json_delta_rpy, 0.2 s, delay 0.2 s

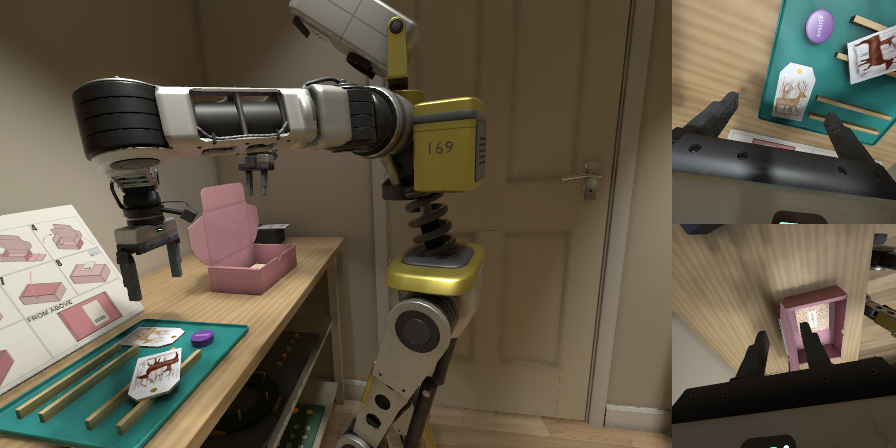R 583 -114 1037, -4 17 -98, -97 -23 0, 40. L 423 353 916, 0 -1 -100, -35 93 0, 110. Base. Camera -211 703 1141, 50 -84 -20, -86 -50 -6

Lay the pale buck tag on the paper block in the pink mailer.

{"left": {"position": {"x": 0.5, "y": 0.5, "z": -0.2}}}
